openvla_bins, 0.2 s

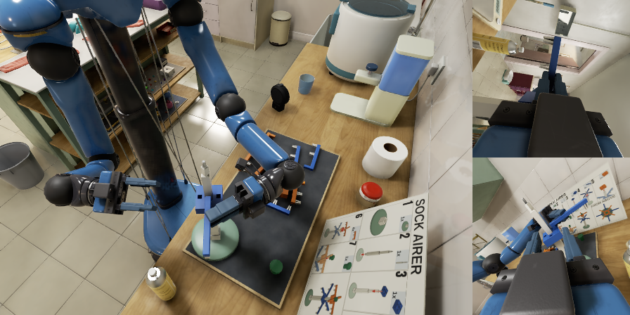R -195 88 602, 99 5 -11, -8 96 -27, 45. L -53 135 588, -85 41 -34, 0 -65 -76, 13. Base. Camera 1832, 0 -65 -76

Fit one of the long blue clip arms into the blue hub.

128 128 128 128 128 128 121 128 133 135 128 128 130 0 128 128 128
